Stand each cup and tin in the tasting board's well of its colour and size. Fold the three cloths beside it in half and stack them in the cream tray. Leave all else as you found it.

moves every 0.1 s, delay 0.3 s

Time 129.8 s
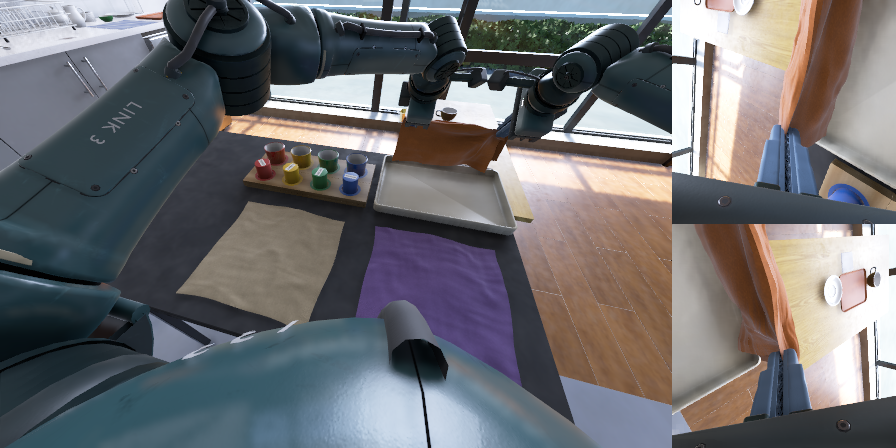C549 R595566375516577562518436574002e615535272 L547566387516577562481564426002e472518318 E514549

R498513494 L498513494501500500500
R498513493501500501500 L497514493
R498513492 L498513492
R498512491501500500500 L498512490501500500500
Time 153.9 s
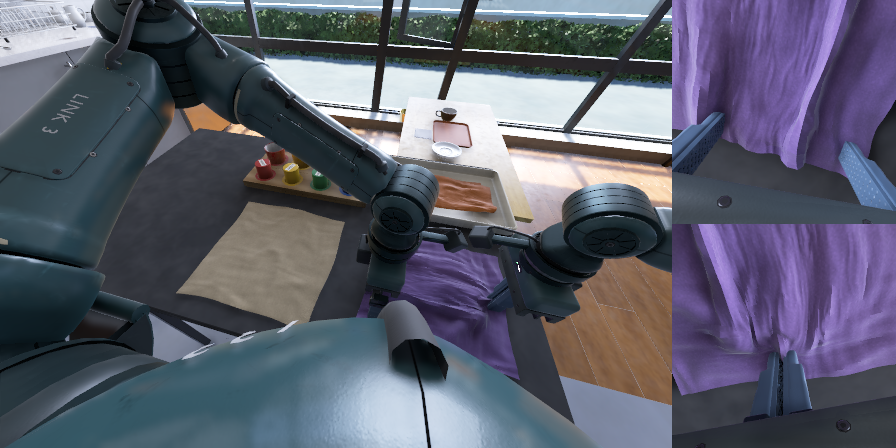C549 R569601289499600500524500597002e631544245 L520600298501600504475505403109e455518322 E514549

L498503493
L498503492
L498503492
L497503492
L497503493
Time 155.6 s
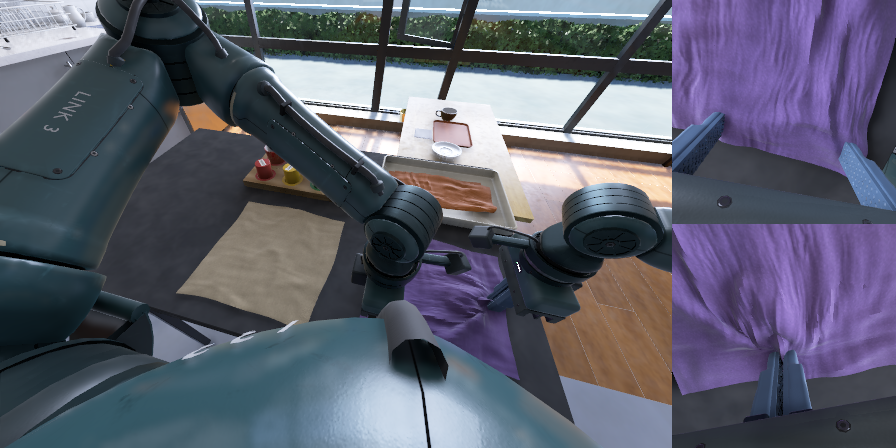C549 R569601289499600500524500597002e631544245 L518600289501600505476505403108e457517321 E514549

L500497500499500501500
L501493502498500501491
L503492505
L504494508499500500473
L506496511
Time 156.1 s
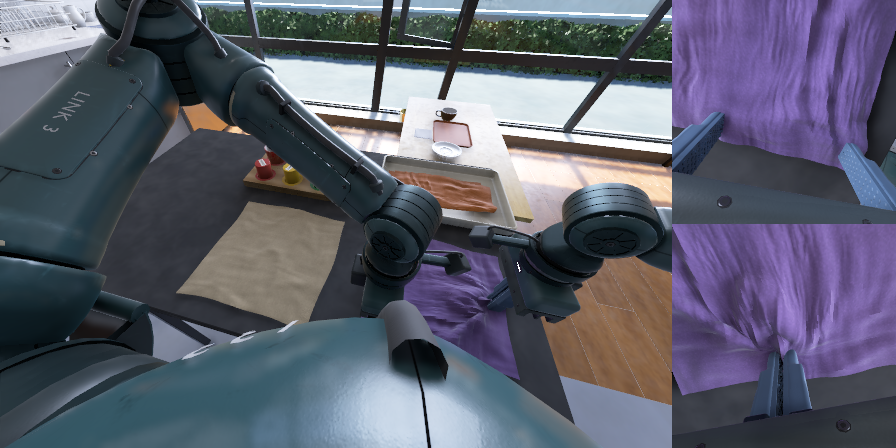C549 R569601289499600500524500597002e631544245 L518599289501600503476504403109e457517321 E514549

L507499513500500500465e501499500
L508500513
L508500512500500500481
L506502509
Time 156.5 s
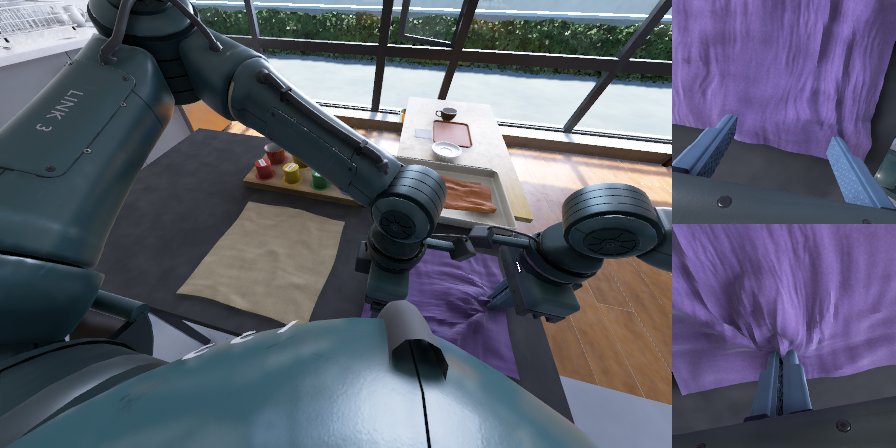C549 R569601289499600500524500597002e631544245 L519597292500600502476502403082e455517321 E514549

L504503506
L502504503
L501503502
L501502501
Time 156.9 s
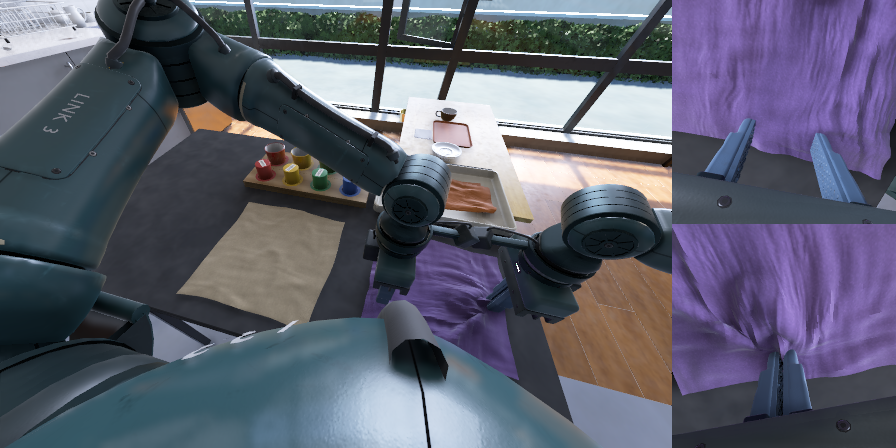C549 R569601289499600500524500597002e631544245 L522597297500600501476501403054e456518322 E514549

hold
hold
hold
L500501500
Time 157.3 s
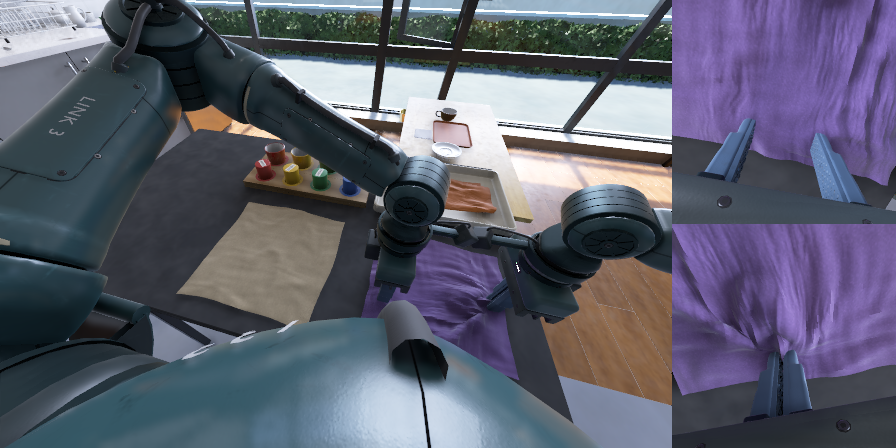C549 R569601289499600500524500597002e631544245 L523598298500600501475501403054e457519322 E514549

L500503500
L501506500
L501507501
L501506501
L500504501499500500500
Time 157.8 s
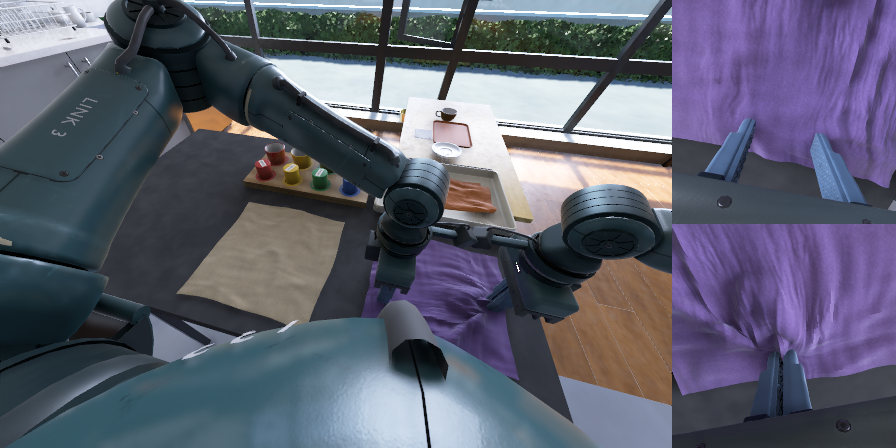C549 R569601289499600500524500597002e631544245 L523599298500600501476501403054e457519322 E514549

hold
hold
L500503500501500500494
hold
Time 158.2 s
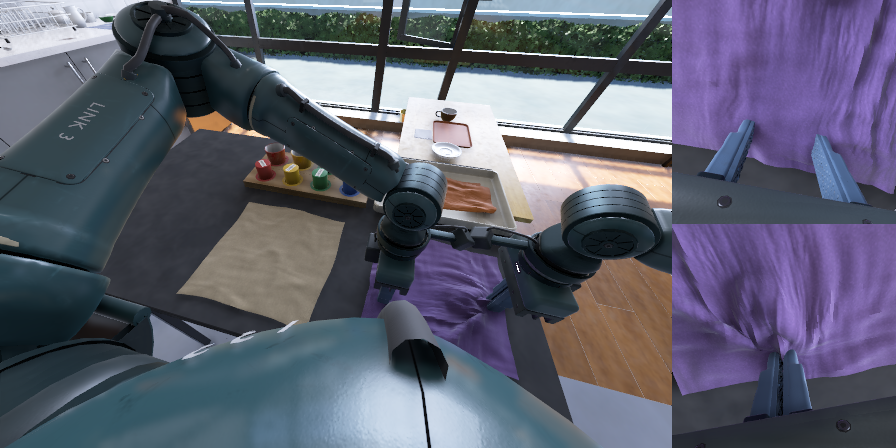C549 R569601289500600500524500597002e631544245 L523601298500600500476500403054e457521322 E514549

hold
L501503502500500500500
L501503502500500500494
hold
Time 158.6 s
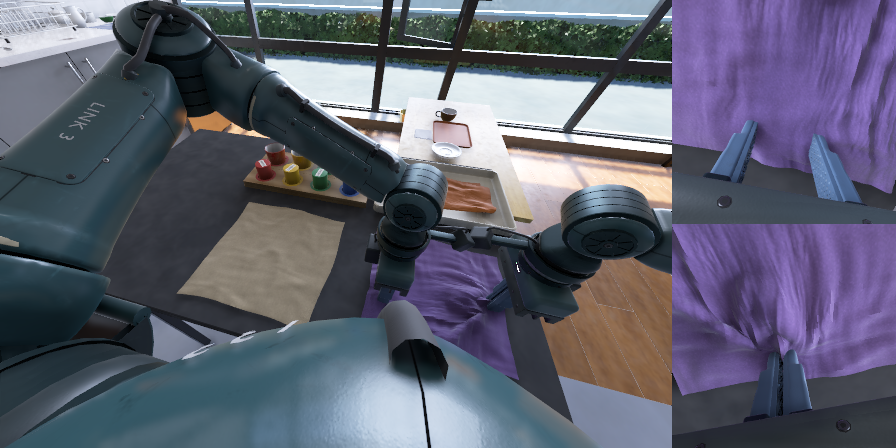C549 R569601289500600500524500597002e631544245 L523601298500600501476501403049e457521322 E514549

L500503500500500500495
hold
L500503500500500500494
hold
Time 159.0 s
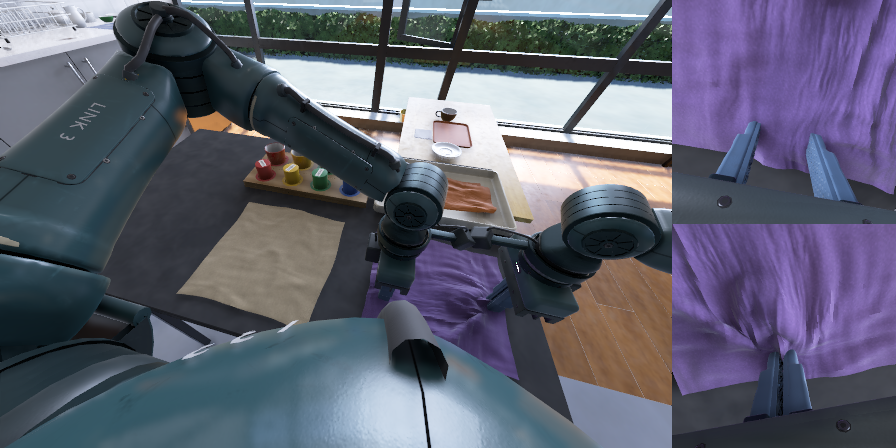C549 R569601289500600500524500597002e631544245 L523601298500600500476500403040e457521322 E514549

L500503500500500500494
hold
L500503501500501500495
hold
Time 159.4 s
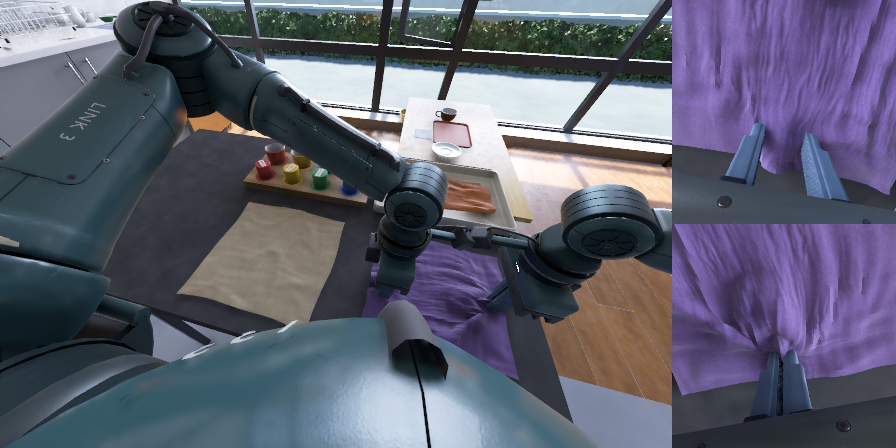C549 R569601289500600500524500597002e631544245 L523601298500600500476500403030e457521322 E514549

hold
L500503500500500500494
hold
hold
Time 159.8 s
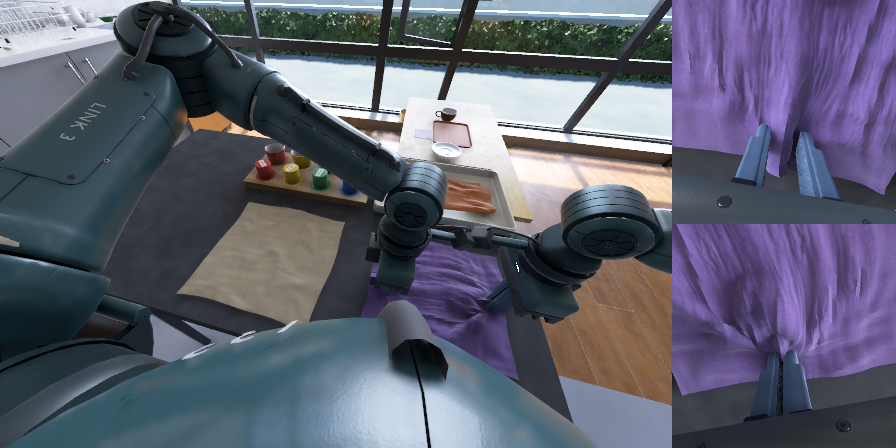C549 R569601289500600500524500597002e631544245 L523601298500600500475500403025e457521322 E514549

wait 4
L500503500500500500495
hold
hold
hold
L500503501500500500495
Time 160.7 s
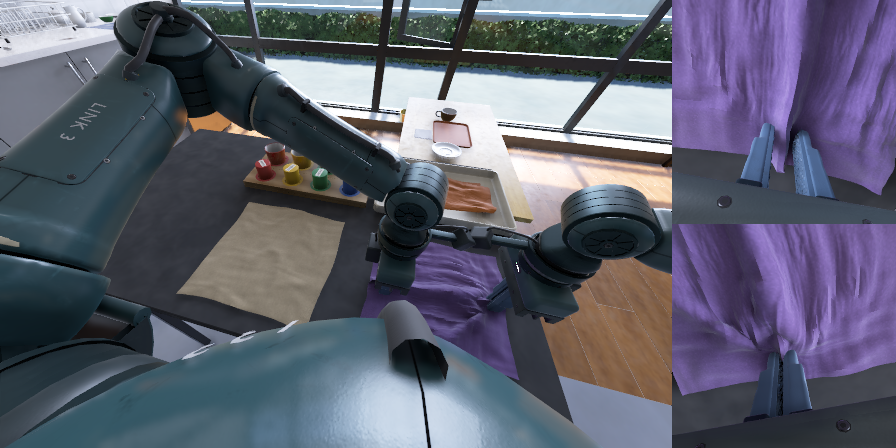C549 R569601289500600500524500597002e631544245 L523601298500600501475500403017e457521322 E514549

hold
hold
hold
L499503501500500500496
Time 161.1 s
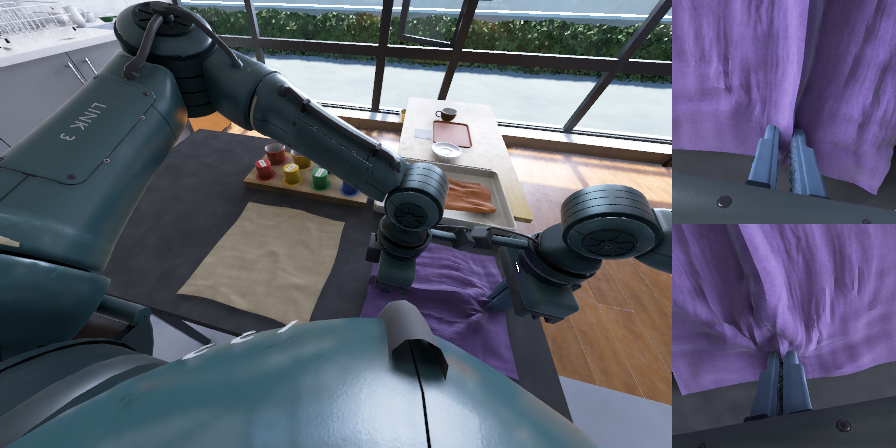C549 R569601289500600500524500597002e631544245 L523601298500600501475500403011e457521322 E514549

hold
L500503500500500500503
hold
hold
hold
